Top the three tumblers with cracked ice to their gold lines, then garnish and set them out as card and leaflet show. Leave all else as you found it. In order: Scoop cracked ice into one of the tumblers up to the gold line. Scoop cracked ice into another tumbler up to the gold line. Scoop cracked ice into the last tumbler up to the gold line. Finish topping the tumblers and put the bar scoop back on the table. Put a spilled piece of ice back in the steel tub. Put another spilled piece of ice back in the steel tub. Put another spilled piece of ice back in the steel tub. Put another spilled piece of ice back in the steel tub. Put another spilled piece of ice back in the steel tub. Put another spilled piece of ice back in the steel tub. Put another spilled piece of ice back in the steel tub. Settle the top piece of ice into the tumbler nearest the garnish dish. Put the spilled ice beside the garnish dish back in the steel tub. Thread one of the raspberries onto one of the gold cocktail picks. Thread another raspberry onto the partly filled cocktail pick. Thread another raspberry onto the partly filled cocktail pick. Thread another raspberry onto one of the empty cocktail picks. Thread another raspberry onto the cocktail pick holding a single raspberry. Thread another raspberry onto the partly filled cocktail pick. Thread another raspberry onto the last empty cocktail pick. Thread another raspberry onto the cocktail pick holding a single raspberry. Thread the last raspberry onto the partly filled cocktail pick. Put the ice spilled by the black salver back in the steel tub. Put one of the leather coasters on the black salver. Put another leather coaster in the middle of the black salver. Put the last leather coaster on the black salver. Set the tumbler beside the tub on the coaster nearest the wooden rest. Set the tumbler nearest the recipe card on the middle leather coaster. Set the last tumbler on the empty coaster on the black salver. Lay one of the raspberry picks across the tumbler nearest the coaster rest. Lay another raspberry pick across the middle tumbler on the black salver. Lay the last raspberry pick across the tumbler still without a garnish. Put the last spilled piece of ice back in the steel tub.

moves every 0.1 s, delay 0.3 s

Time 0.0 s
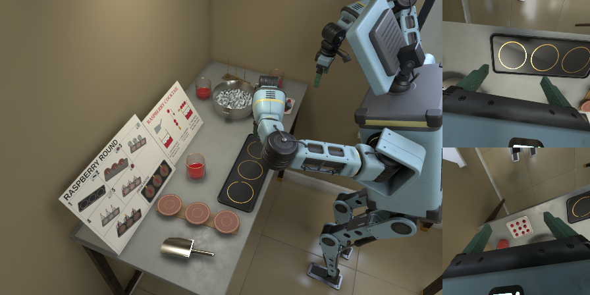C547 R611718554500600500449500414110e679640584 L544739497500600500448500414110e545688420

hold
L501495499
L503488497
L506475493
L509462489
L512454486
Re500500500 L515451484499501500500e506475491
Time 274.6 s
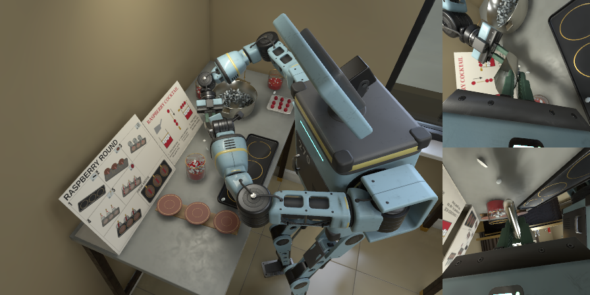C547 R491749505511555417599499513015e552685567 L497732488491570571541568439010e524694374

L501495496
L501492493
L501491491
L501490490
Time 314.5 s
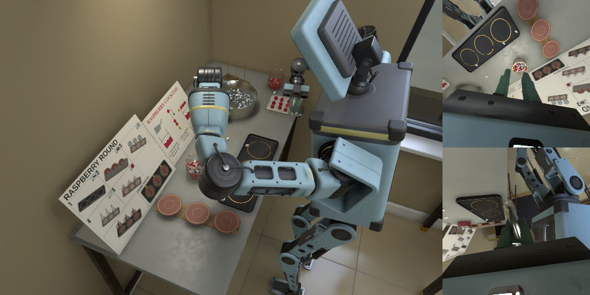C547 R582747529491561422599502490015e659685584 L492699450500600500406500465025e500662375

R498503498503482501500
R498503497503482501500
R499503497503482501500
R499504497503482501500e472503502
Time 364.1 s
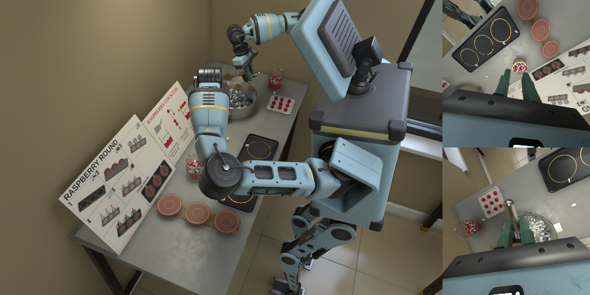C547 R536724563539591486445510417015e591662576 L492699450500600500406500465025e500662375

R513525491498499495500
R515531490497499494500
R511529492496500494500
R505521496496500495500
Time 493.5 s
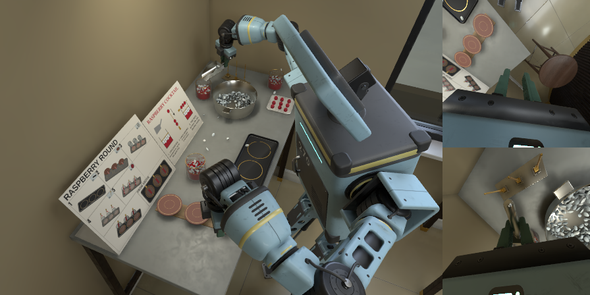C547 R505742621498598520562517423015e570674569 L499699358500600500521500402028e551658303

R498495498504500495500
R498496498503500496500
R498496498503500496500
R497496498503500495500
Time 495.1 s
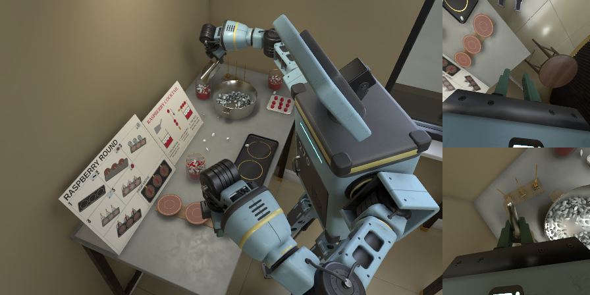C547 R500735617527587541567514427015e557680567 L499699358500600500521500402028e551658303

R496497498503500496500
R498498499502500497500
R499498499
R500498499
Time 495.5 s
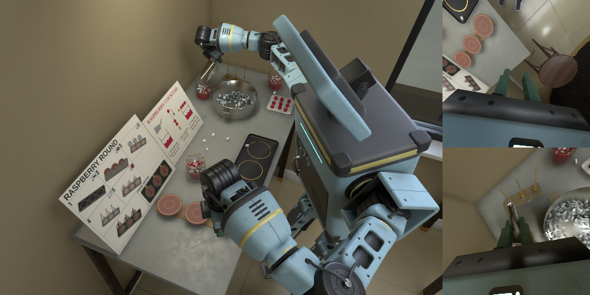C547 R498733616534583545568512427015e552683565 L499699358500600500521500402028e551658303

R501498500500500501500
R503499502498500504500
R506500505494500508500
R509501506491500512500
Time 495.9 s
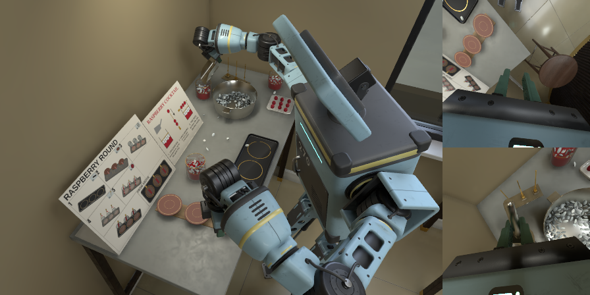C547 R498732616535581546568512427015e551683565 L499699358500600500521500402028e551658303

R510502507489500515500
R510503507489500516500
R509506506489500516500e524490505
R508510505489500515500
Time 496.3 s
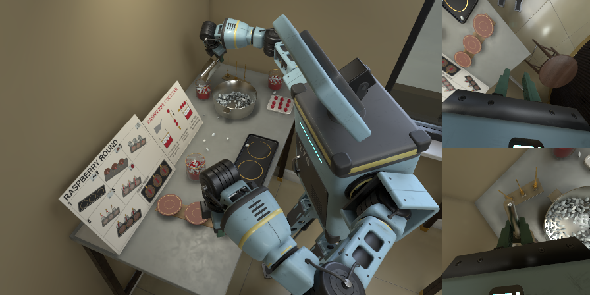C547 R501732618523590538566514426015e557679567 L499699358500600500521500402028e551658303

R507511505489500515500
R509511504489500515500
R513509496490500514500
R519508486492500512500
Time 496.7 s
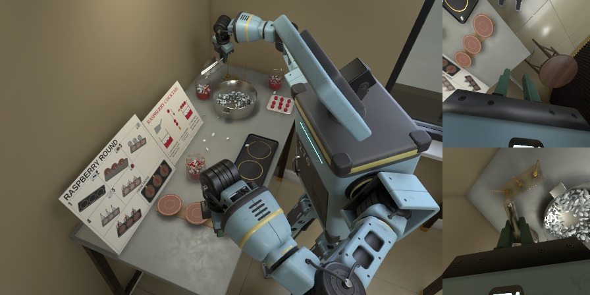C547 R505736621501598522563516424015e568674569 L499699358500600500521500402028e551658303

R524507476493500510500
R528507470493500509500e547493494
R529506467493500508500e547496492
R529506467493500508500e546498489
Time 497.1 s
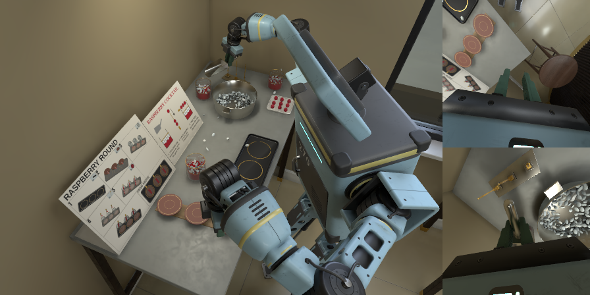C547 R510740619484598510560518422015e580671569 L499699359500600500521500402028e551658303

R529506467493500508500e544499487
R527507468494500507500e540502486
R521504476495500506500
R514502484496499504500
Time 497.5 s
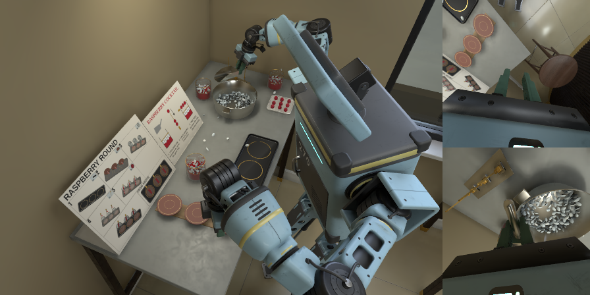C547 R524743603469595499557518420015e601668565 L499699358500600500521500402028e551658303

R507501492498499502500
hold
hold
R500500500
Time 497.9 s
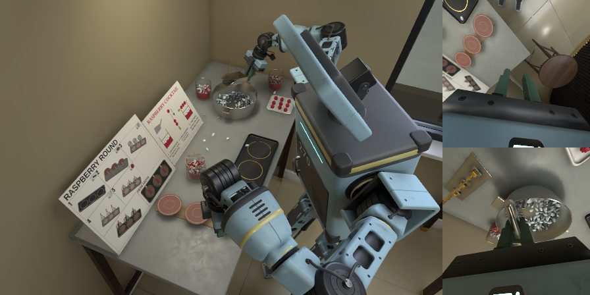C547 R532745594462592493556517419015e615669560 L499699358500600500521500402028e551658303

R500500499
R498500498500497500500
R496499497501493500500
R493498494501488499500
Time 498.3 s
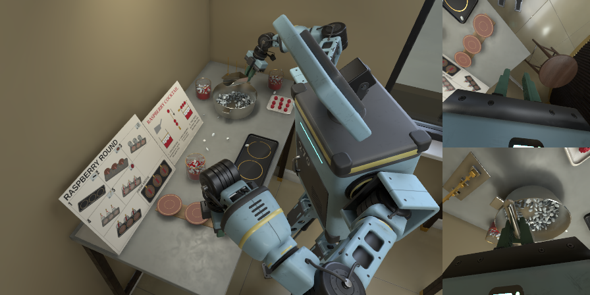C547 R533745594461592493556517419015e616669560 L499699358500600500521500402028e551658303

R491498492501484499500
R490498491501482500500
R490498491501482500500e489507505
R490499491501482499500e488507506
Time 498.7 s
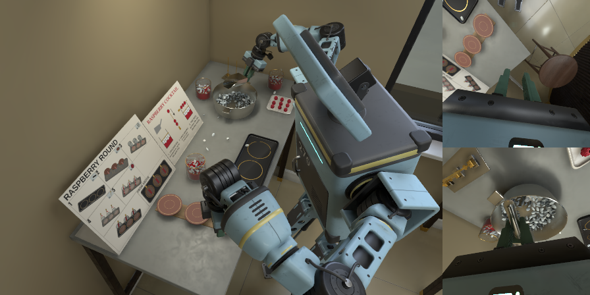C547 R530744591464593489567517427015e614670561 L499699358500600500521500402028e551658303

R490499491502482499500e487505506
R490498491502482500500e488502505
R490498491501482500500e486504505
R490498491501482500500e486504505
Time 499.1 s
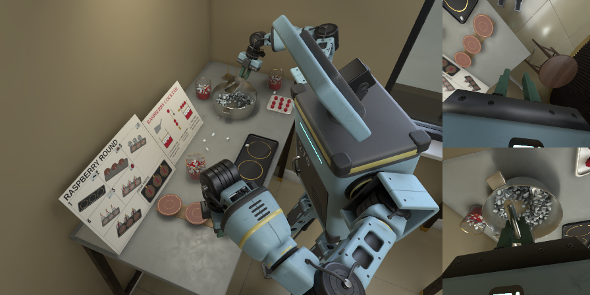C547 R526744587469593481584517449015e609672563 L499699358500600500521500402028e551658303

R490498492502482500500e486503505
R491498492502482500500e485503505
R490498491501482500500
R490499491501482500500
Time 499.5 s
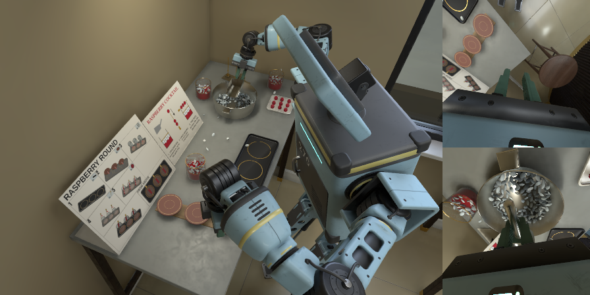C547 R522744584475594476594517472015e603674566 L499699358500600500521500402028e551658303

R491498492502482500500
R491498492502482501500
R491498492501482501500
R490499492501482501500
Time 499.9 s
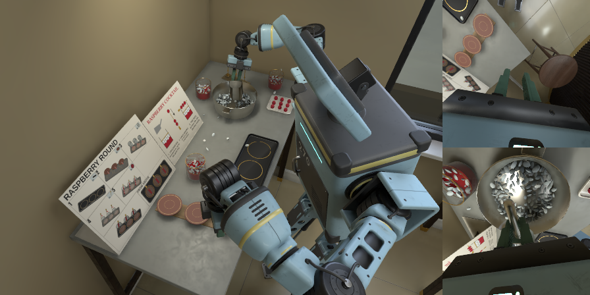C547 R517743580484595472598517503015e596675567 L499699358500600500521500402028e551658303

R490499492502482501500e484505503
R491498493502482500500e486505502
R490498492501482501500e485504502
R490498492501482501500
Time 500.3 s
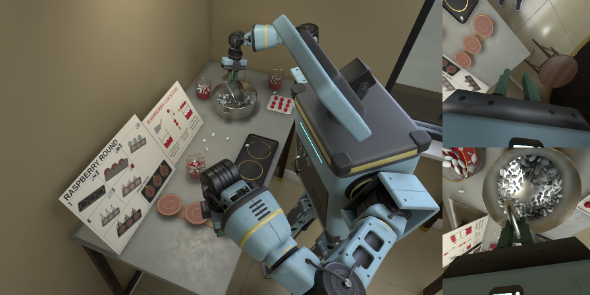C547 R513743576491595471593518531015e590675569 L499699358500600500521500402028e551658303

R491498492501482501500
R490499493501482501500
R490499493501482502500
R490498493501482501500
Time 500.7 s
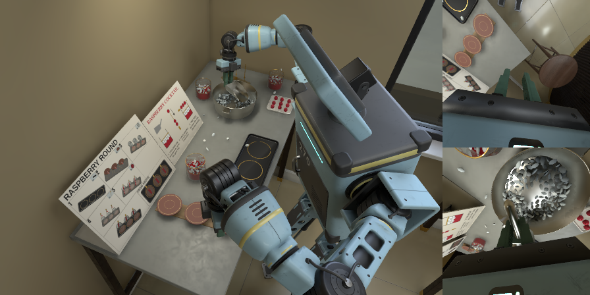C547 R509742573499596472581518556015e584677569 L499699358500600500521500402028e551658303

R490498492501482501500
R490498492501482502500
R490498493501482502500
R490499493501482501500
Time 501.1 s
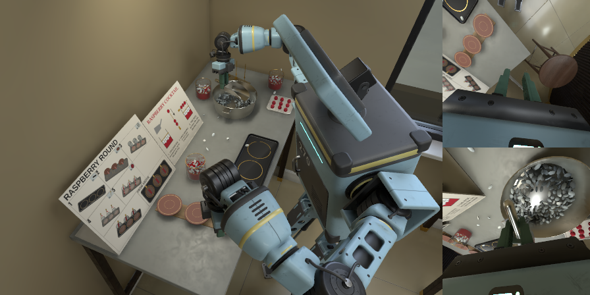C547 R505741570504596473564518574015e577678570 L499699358500600500521500402028e551658303

R490499493501482501500
R490498493501482502500
R490498493500482502500
R490498493500482502500
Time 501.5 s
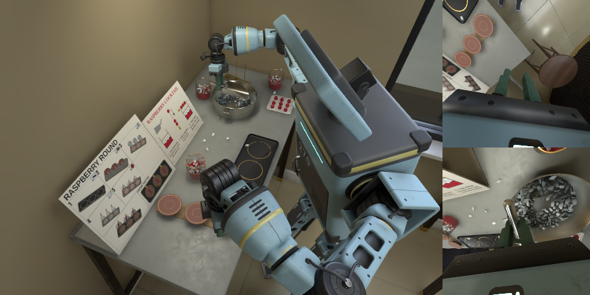C547 R500741566510597477537518591015e571678569 L499699358500600500521500402028e551658303

R490498493500482502500
R490499493500482501500
R489499493500482501500
R489498492500482502500
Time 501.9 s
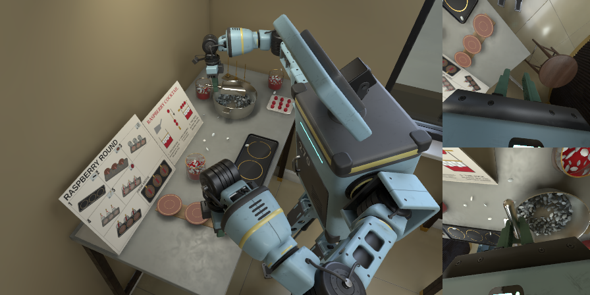C547 R495740563513597481510518598015e565679568 L499699358500600500521500402028e551658303

R490498492500482502500
R490498493500482502500
R489498493499482502500
R489498493499482502500
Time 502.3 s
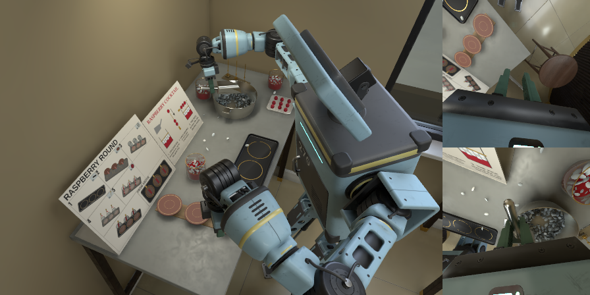C547 R490740560516598485482518597015e559680567 L499699358500600500521500402028e551658303

R490498493500482502500
R493497495499484503500
R498494498497487505500
R508489503494492509500
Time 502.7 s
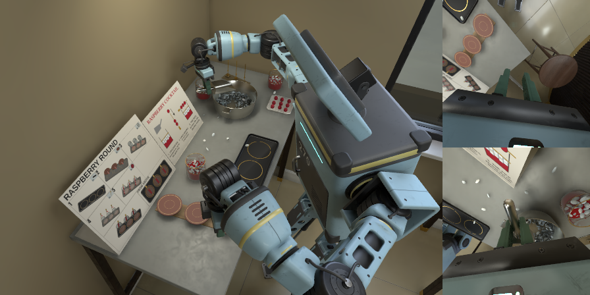C547 R486739557517598489455518588015e554681566 L499699358500600500521500402028e551658303

R517484507491497512500e539495511
R523481510489499514500
R524481510489500515500
R523480511489500514500
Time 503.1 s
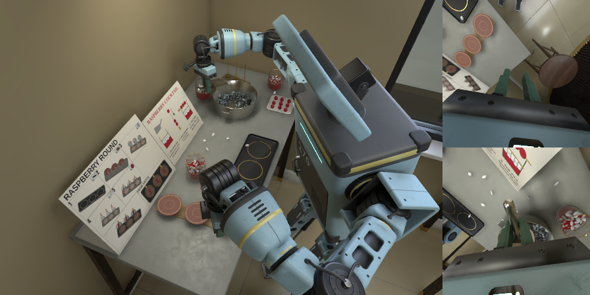C547 R487735557508599485439517578015e557681567 L499699358500600500521500402028e551658303

R522481510489500513500
R517485508492500511500
R512490505495500508500
R506495502497500503500
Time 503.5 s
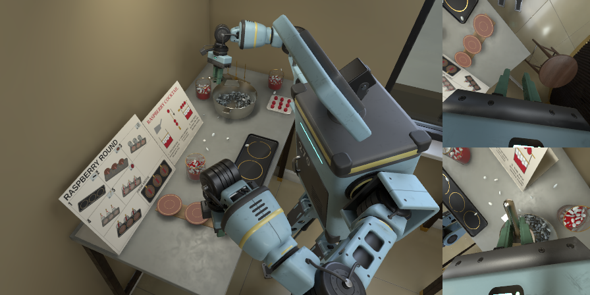C547 R496728561489595471435516575015e578679570 L499699359500600500521500402028e551658303

hold
hold
R500500501
R500501500
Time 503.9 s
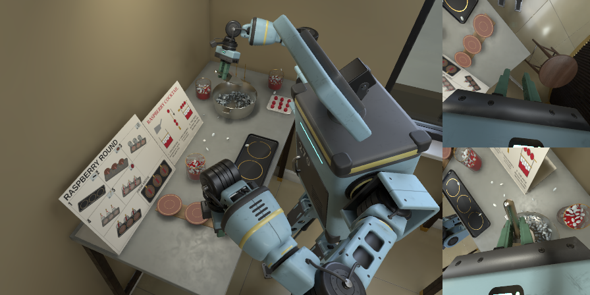C547 R501723563478590462434515573015e588679569 L499699358500600500521500402028e551658303

R496507497499500502500
R491514494497500504500
R485523491495500506500e495508501
R482530489494500507500e493510501
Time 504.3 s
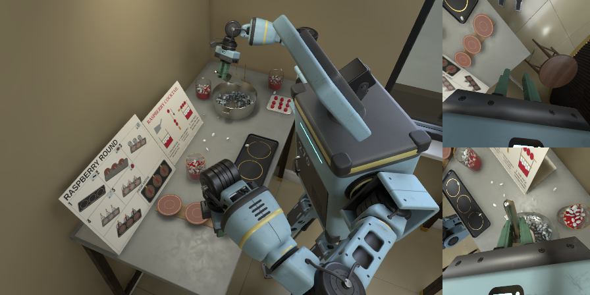C547 R501723563478590462434515573015e588679569 L499699358500600500521500402028e551658303

R486528491495500507500
R493523495496500506500
R499516499497500505500
R503512502497500504500
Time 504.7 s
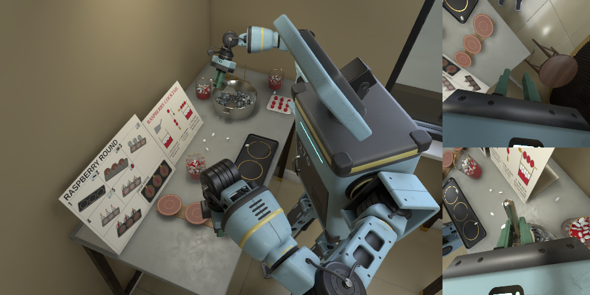C547 R495735559470584455432514572015e586682569 L499699359500600500521500402028e551657303

R504511504497501504500
R504510504498501503500
R504510503499500502500
R504509502
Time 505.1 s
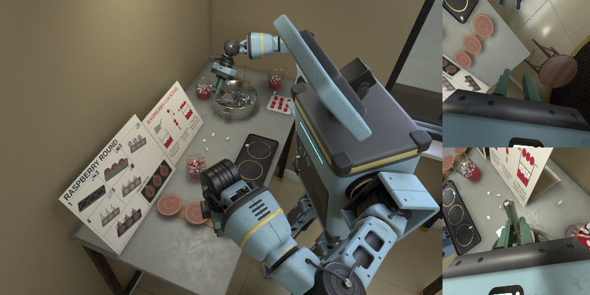C547 R494742559464579451431513571015e587684569 L499699358500600500521500402028e551658303

R504508502
R504508503501500499500
R504508503501500498500
R504508503501500498500
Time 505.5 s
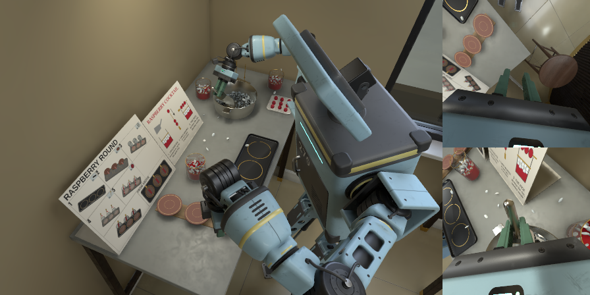C547 R496746560462578450431512571015e589685569 L499699358500600500521500402028e551658303

R504508503501500498500
R504507502501500498500
R505507503501500498500
R507508505501500498500
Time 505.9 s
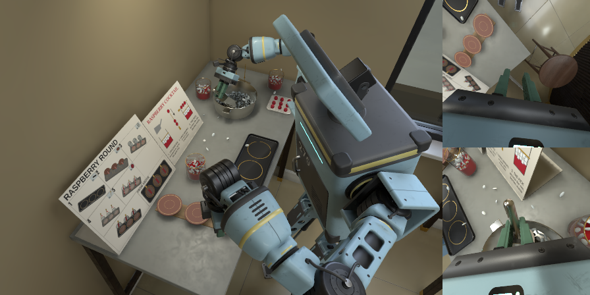C547 R498750561464579451431513571015e589685569 L499699358500600500521500402028e551658303

R510508508501500497500e504503499
R513510510502500496500
R510509508504500495500
R510510507506500493500
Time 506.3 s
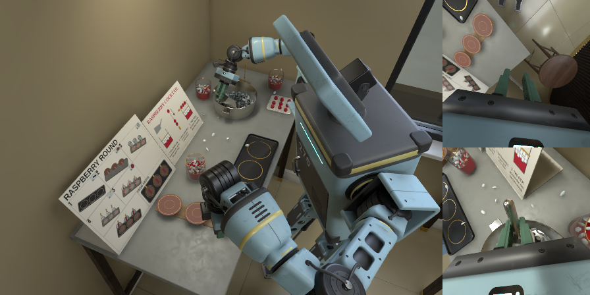C547 R499751562465580452431513571015e588685569 L499699358500600500521500402028e551658303

R509511505507500491500
R508512505507500491500
R506512505506499491500
R507512505506499491500
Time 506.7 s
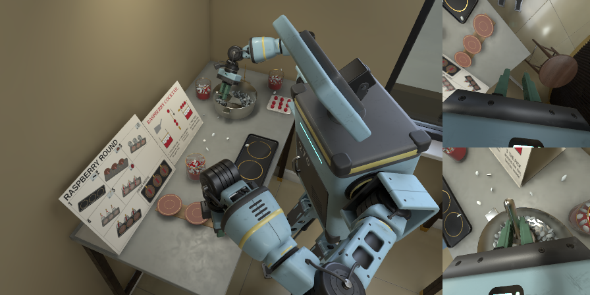C547 R503753565471585456432514572015e589684569 L499699358500600500521500402028e551658303

R506511505506500492500
R505509504505500494500
R505508503504500495500
R505507503504500495500
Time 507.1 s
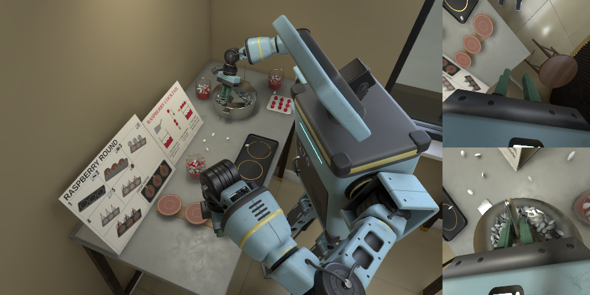C547 R506759567486593466434517574015e584681569 L499699358500600500521500402028e551658303

R504507503504500495500
R503506503504500495500
R503505502503500496500
R502502501503500496500
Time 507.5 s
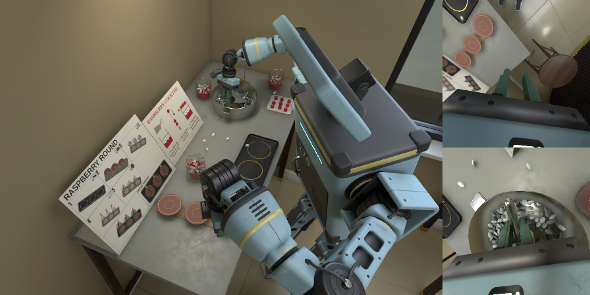C547 R508762569493596472436517575015e581680569 L499699358500600500521500402028e551658303

R500497500503500496500
R498493499504500495500
R497491498505500493500
R496489496506500491500
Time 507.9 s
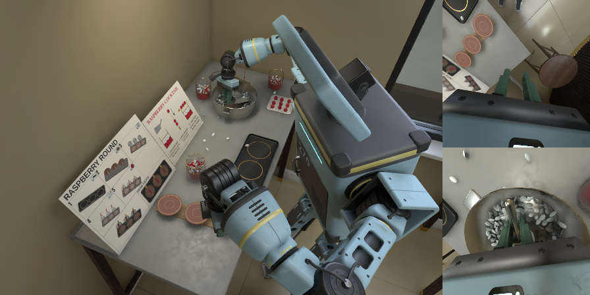C547 R509764569500597477437518576015e579680570 L499699358500600500521500402028e551658303

R496489496507499490500
R496490497509499488500
R496491497510500486500
R495490496511500485500
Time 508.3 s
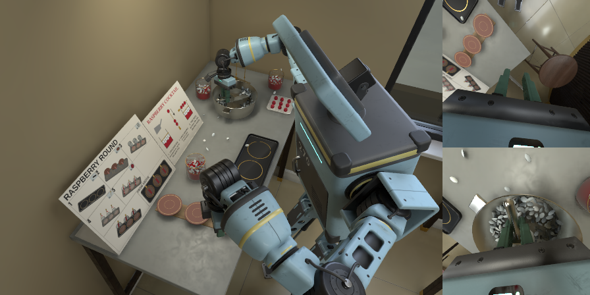C547 R507759568510598485439518577015e575680569 L499699358500600500521500402028e551658303

R493487495511500485500
R493484494510500485500
R502484495509498487500
R514485496507497491500
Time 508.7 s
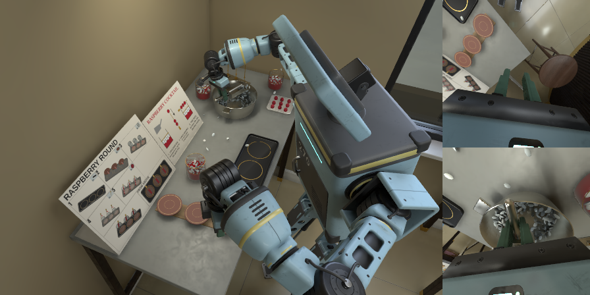C547 R506756567528596498442518580015e564681568 L499699359500600500521500402028e551658303

R531486500503496496500
R544487503500494499500
R549490505500494499500e549493507
R550493505500494499500
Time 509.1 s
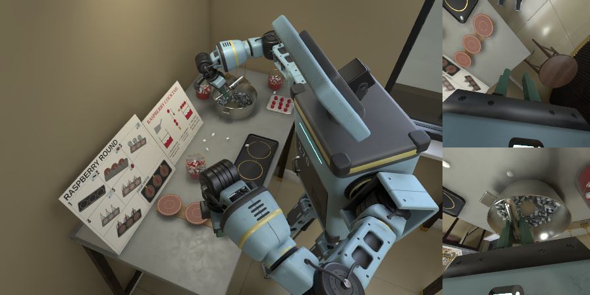C547 R506749565545589511444518581015e556682567 L499699358500600500521500402028e551658303

R549496506499494500500e549485500
R549497508499495500500
R549499510500495499500
R549503512500495499500
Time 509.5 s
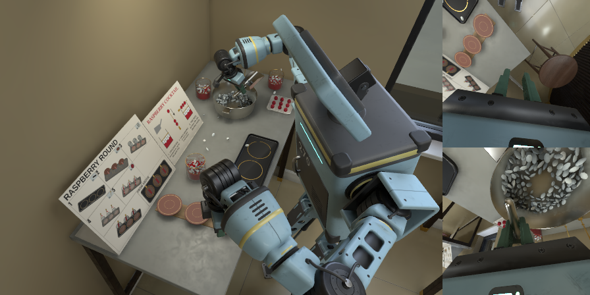C547 R530744567544588517436518575015e576679570 L499699359500600500521500402028e551658303

R547506513500495500500e545489487
R545508514500495500500e542491485
R535507512500497500500e531492487
R524505508500498500500e520494491
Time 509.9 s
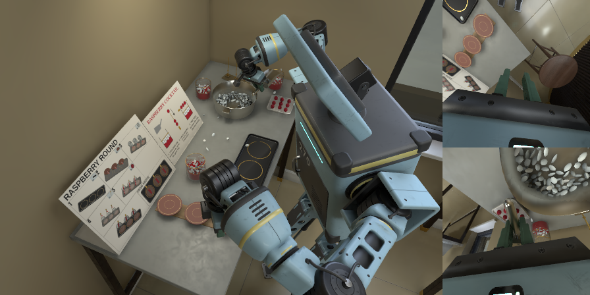C547 R551744572543588520430518569015e597671567 L499699358500600500521500402028e551658303

R512503504
hold
hold
hold
